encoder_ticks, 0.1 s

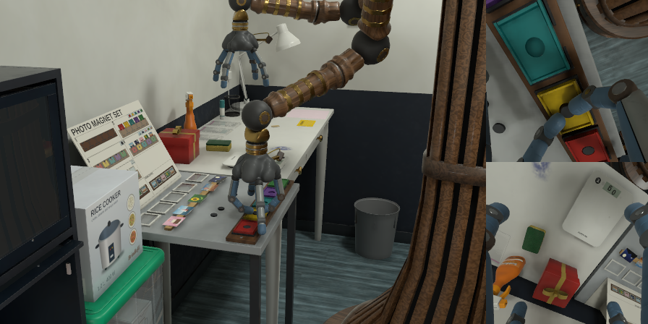R joints 34 52 -73 83 50 -99 -51, 745 -177 302, 0 0 -100, 0 100 0, 195, tips 0 -110 179, 109 0 179, 0 109 179, -109 0 179. L joints -72 43 137 104 -29 -72 -27, 385 312 22, 0 0 -100, -80 -60 0, 14, tips 0 17 162, 139 0 163, 0 -17 162, -137 0 165. Torso joints 597. Base. Camera -343 1548 631, 50 -81 -30, -85 -53 0
2439,2644,1217,2989,2617,926,1471,195,0,-110,179,109,0,179,0,109,179,-109,0,179,1231,2541,3607,3231,1714,1232,1741,14,0,17,162,139,0,163,0,-17,162,-137,0,165,597,0,0,2048

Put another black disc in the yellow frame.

2439,2644,1217,2989,2617,926,1471,195,0,-110,179,109,0,179,0,109,179,-109,0,179,1231,2540,3607,3229,1715,1233,1741,12,0,16,162,141,0,162,0,-16,162,-137,0,164,597,0,0,2048
